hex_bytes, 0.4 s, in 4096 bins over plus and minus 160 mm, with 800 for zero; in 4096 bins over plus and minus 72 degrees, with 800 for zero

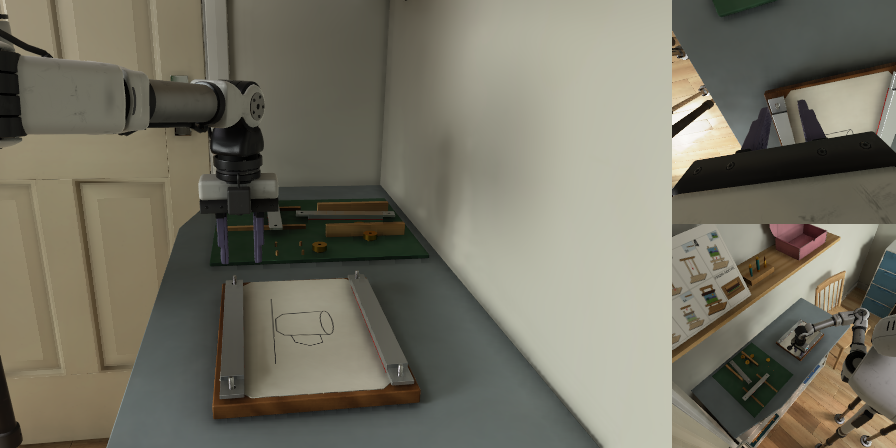R -135 328 773, 0 100 -1, 99 0 16, 38. Base. Camera 402, 1 34 94, 100 -2 0

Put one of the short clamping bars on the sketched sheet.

C718C27E18007FE80EA6D800800800
